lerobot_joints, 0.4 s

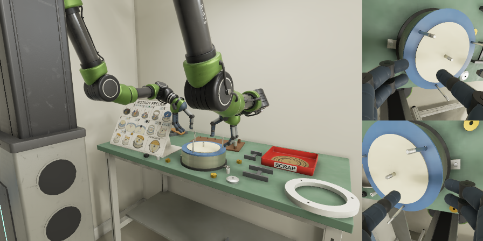R joints 3 17 71 63 -90 87, 572 -97 134, 1 39 -92, -3 -92 -39, 60, tips 0 -39 145, 12 38 146, -12 38 147. L joints 3 15 76 63 -87 93, 578 91 156, 4 -39 -92, 11 -91 39, 38, tips 0 28 146, 12 -27 147, -12 -27 147. Torso joints 826. Base. Camera -270 -506 409, 79 58 -20, 59 -80 -1
{"right_j1.pos": 3.2, "right_j2.pos": 16.6, "right_j3.pos": 70.6, "right_j4.pos": 62.7, "right_j5.pos": -89.8, "right_j6.pos": 86.9, "right_grip.pos": 48, "right_thumb_x.pos": 0.0, "right_thumb_y.pos": -39.4, "right_thumb_z.pos": 145.3, "right_index_x.pos": 11.5, "right_index_y.pos": 38.0, "right_index_z.pos": 146.5, "right_middle_x.pos": -11.5, "right_middle_y.pos": 37.9, "right_middle_z.pos": 146.6, "left_j1.pos": 2.6, "left_j2.pos": 15.1, "left_j3.pos": 76.3, "left_j4.pos": 62.8, "left_j5.pos": -87.0, "left_j6.pos": 93.0, "left_grip.pos": 30, "left_thumb_x.pos": 0.0, "left_thumb_y.pos": 27.9, "left_thumb_z.pos": 145.8, "left_index_x.pos": 11.5, "left_index_y.pos": -27.0, "left_index_z.pos": 146.7, "left_middle_x.pos": -11.5, "left_middle_y.pos": -26.8, "left_middle_z.pos": 146.6, "t1.pos": 826.1, "forward.pos": 0.0, "left.pos": 0.0, "turn_left.pos": 0.0}

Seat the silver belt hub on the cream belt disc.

{"right_j1.pos": 5.4, "right_j2.pos": 3.9, "right_j3.pos": 84.9, "right_j4.pos": 44.9, "right_j5.pos": -83.6, "right_j6.pos": 94.7, "right_grip.pos": 48, "right_thumb_x.pos": 0.0, "right_thumb_y.pos": -39.7, "right_thumb_z.pos": 145.3, "right_index_x.pos": 11.5, "right_index_y.pos": 38.4, "right_index_z.pos": 146.5, "right_middle_x.pos": -11.5, "right_middle_y.pos": 38.3, "right_middle_z.pos": 146.6, "left_j1.pos": 8.4, "left_j2.pos": 2.4, "left_j3.pos": 106.0, "left_j4.pos": 40.1, "left_j5.pos": -78.8, "left_j6.pos": 126.7, "left_grip.pos": 30, "left_thumb_x.pos": 0.0, "left_thumb_y.pos": 27.9, "left_thumb_z.pos": 145.7, "left_index_x.pos": 11.5, "left_index_y.pos": -26.6, "left_index_z.pos": 147.0, "left_middle_x.pos": -11.5, "left_middle_y.pos": -27.2, "left_middle_z.pos": 146.5, "t1.pos": 826.2, "forward.pos": -0.1, "left.pos": 0.1, "turn_left.pos": 0.0}
